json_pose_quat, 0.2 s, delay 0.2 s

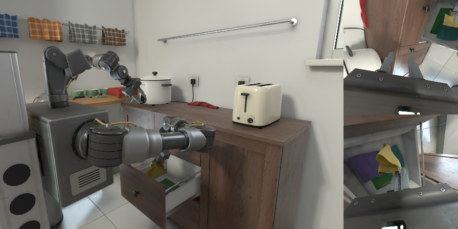R 525 15 557, 4 47 -88, 9 88 48, 3. L 578 178 899, 67 -6 -74, -74 7 -67, 40. Base. Camera -224 -755 1080, 74 64 -23, 65 -76 -1
{"right": {"position": [0.525, 0.015, 0.557], "rotation": [0.011, 0.047, 0.968, 0.245], "gripper": 0.003}, "left": {"position": [0.578, 0.178, 0.899], "rotation": [0.244, -0.627, 0.691, -0.265], "gripper": 0.040}, "base": [0.000, 0.000, 0.000]}

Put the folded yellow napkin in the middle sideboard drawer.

{"right": {"position": [0.530, 0.080, 0.539], "rotation": [0.011, 0.047, 0.968, 0.244], "gripper": 0.000}}
